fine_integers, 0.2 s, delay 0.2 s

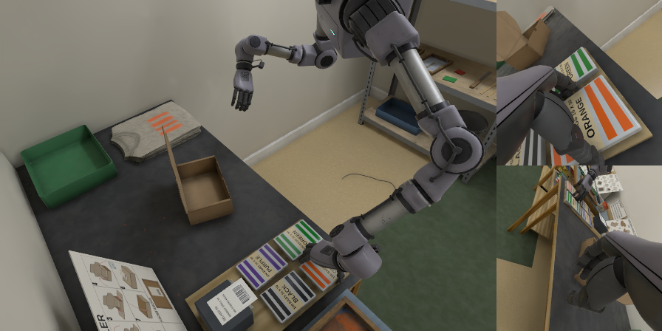R 346 -174 172, 33 12 -94, -10 99 10, 26, tips 15 26 124, 22 67 125, 5 67 125, -13 67 122, -32 68 109. L 177 493 22, 0 0 -100, -51 86 0, 96, tips 15 12 123, 26 -103 125, 5 -105 125, -16 -103 122, -39 -98 105. Base. Camera 420 986 978, -5 -71 -70, -99 12 -6
34633,-17380,17209,-1104,27929,1570,2600,1483,2643,12418,2230,6749,12533,500,6737,12533,-1258,6726,12170,-3247,6805,10940,17745,49334,2238,-8263,30293,-73,9600,1533,1174,12281,2564,-10266,12505,500,-10540,12474,-1583,-10314,12161,-3887,-9814,10527,0,0,0

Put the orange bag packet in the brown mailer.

34616,-17371,17205,-1104,27930,1573,2627,1492,2651,12419,2242,6756,12584,500,6742,12530,-1295,6728,12168,-3223,6814,10938,17696,49382,2201,-8266,30299,-43,8356,1468,-278,12566,2540,-9717,12642,500,-10031,12532,-1563,-9887,12195,-3813,-9375,10674,13,10,1
